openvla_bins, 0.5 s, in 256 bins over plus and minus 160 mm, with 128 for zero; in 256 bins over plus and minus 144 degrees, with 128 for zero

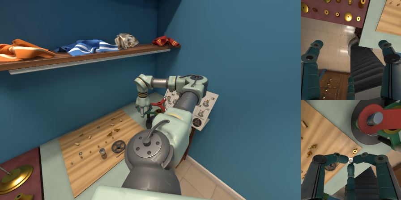R -46 101 718, -1 85 53, 81 32 -50, 13, tips 0 -15 133, 13 7 132, -13 8 132. L -424 272 148, 0 85 53, 10 -53 84, 142, tips 0 82 147, 71 -41 147, -71 -41 147. Base. Head -84 32. Camera 635, 0 -85 -53

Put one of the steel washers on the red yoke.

195 53 152 128 113 118 0 128 128 128 128 128 128 128 128 128 128 128 128 128 128 128 255 128 128 128 128 128 128 128 128 128 128 128 128 128 128
